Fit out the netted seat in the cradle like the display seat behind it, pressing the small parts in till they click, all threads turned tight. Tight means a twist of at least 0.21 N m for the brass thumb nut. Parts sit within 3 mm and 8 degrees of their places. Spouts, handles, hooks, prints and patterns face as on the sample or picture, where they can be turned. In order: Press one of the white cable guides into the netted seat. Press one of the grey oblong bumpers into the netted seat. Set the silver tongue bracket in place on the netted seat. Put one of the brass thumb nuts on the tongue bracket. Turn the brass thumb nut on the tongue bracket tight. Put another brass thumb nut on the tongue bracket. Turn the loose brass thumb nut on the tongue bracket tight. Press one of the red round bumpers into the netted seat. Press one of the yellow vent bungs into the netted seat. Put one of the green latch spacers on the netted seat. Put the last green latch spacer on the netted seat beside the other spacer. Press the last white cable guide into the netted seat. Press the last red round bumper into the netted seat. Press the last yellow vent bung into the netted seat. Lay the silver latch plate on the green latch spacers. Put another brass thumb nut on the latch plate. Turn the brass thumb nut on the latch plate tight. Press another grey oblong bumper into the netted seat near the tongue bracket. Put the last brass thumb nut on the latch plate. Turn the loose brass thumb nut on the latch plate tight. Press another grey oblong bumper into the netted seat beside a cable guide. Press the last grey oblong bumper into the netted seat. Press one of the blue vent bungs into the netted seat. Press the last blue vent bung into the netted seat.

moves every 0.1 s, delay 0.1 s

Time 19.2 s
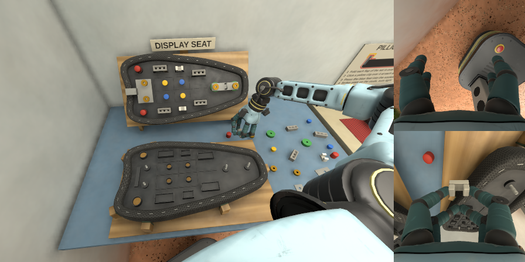C550 R540634358469594488539501408028t519477630i519522631m481506626r481494626e601556308 L427744197500600500554500584112t519566631i519434631m481434631r481566631e428615180 E471550

R445492432499460501500
R445493432499460500500
R445495431499460500500
R445497431499460500500
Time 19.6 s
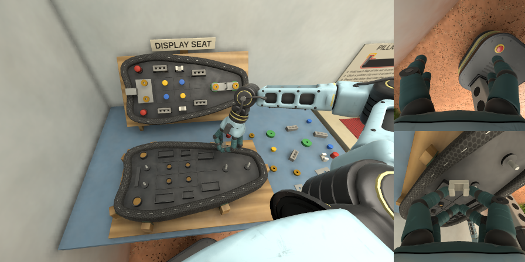C550 R520631333479594474579500438028t519477631i519521631m481506626r481494626e594554316 L427744197500600500554500584112t519566631i519434631m481434631r481566631e428615180 E471550

R445499431499460501500e446491538
R445500431499460501500i500477491m500494497r500506497e433490539
R448501434499462501500
R453502439499465500500
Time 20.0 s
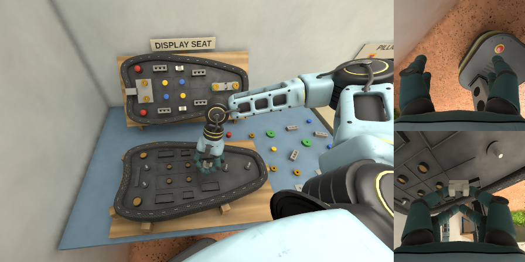C550 R503631312493594468598500479028t519477631i519522631m481506626r481494626e575551328 L427744197500600500554500584112t519566631i519434631m481434631r481566631e428615180 E471550

R463508450499473501500
R475516466499482501500
R487521480
R494520491
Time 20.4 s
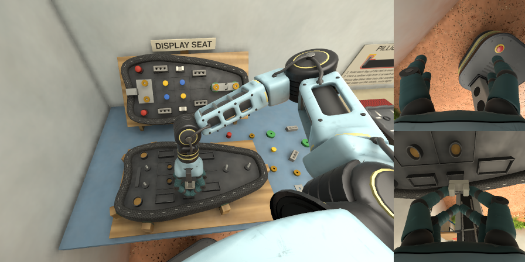C550 R492633298503594467600499506028t519477631i519522631m481506626r481494626e560552333 L427745197500600500554500584112t519566631i519434631m481434631r481566631e429615181 E471550

R499515496
R500509498
hold
hold
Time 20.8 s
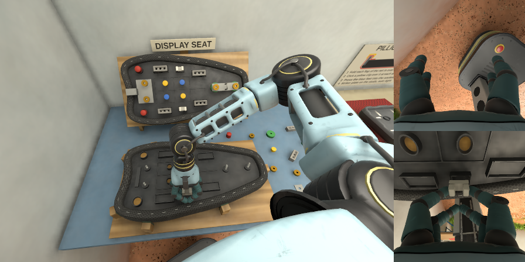C550 R491639296503594466600500509028t519477631i519522631m481506626r481494626e556555333 L427745197500600500554500584112t519566631i519434631m481434631r481566631e428615180 E471550

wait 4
R501500500
hold
hold
R502500499
hold
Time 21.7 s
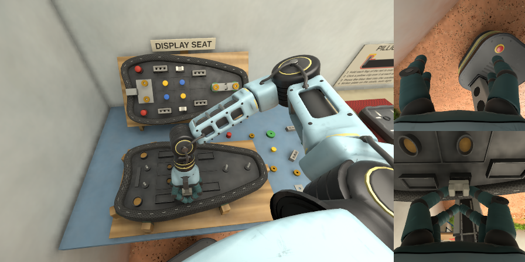C550 R491639296503594466600500509028t519477631i519522631m481506626r481494626e556556333 L427745197500600500554500584112t519566631i519434631m481434631r481566631e428615180 E471550

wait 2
R501500499
R503501499500499500500
R504503498
R504504499
